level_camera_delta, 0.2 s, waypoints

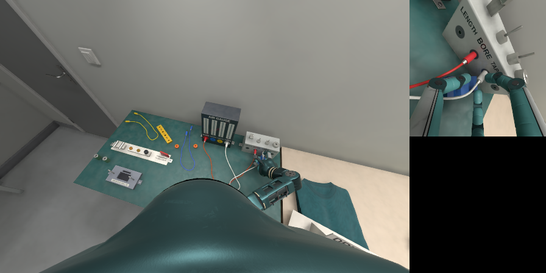R 346 740 341, 21 59 78, 93 -37 3, 32, tips 0 -24 152, 21 12 153, -21 12 152. Base. Camera 1598, 0 83 55, 100 0 0

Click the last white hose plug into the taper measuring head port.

R495475487500500500499t500500500i499500500m501500501 B500500500
